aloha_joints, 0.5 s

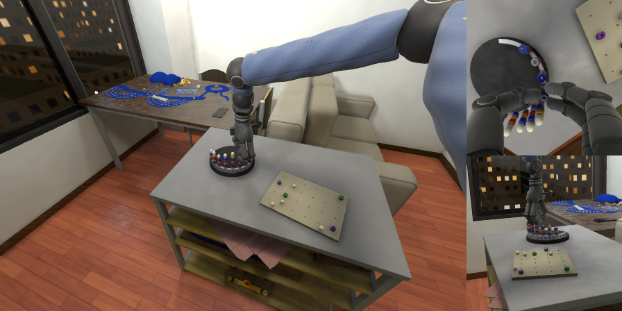R joints 112 13 -116 92 -68 20 -39, 804 31 102, 1 -1 -100, -89 -46 -1, 6, tips 0 -16 158, 15 10 158, -15 15 160. Torso joints 554. Base. Camera 143 5 623, 78 7 -62, 9 -100 0
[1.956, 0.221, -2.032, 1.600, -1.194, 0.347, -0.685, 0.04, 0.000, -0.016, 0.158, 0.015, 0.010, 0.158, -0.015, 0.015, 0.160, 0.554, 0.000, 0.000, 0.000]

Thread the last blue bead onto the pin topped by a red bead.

[1.951, 0.220, -2.033, 1.600, -1.191, 0.342, -0.683, 0.03, 0.000, -0.017, 0.158, 0.015, 0.011, 0.158, -0.015, 0.014, 0.160, 0.554, 0.000, 0.000, 0.000]
